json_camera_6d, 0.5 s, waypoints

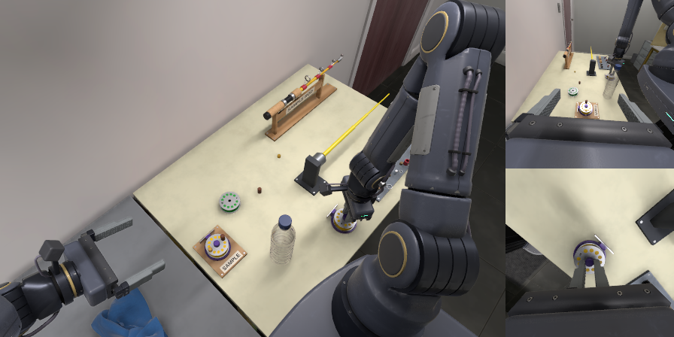R 264 128 921, 3 57 82, -13 -81 57, 15. L -214 145 641, 71 -32 63, 67 59 -46, 110. Base. Camera 882, -2 -57 -82
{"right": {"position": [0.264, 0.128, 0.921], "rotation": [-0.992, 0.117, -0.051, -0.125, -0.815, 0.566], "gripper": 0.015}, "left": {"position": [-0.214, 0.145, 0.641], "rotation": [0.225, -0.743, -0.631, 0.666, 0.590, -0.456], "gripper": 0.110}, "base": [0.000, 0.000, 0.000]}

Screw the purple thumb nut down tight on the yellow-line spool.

{"right": {"position": [0.263, 0.133, 0.923], "rotation": [-0.704, -0.572, 0.420, 0.710, -0.589, 0.386], "gripper": 0.007}, "left": {"position": [-0.214, 0.145, 0.641], "rotation": [0.227, -0.742, -0.631, 0.666, 0.591, -0.455], "gripper": 0.110}, "base": [0.000, 0.000, 0.000]}
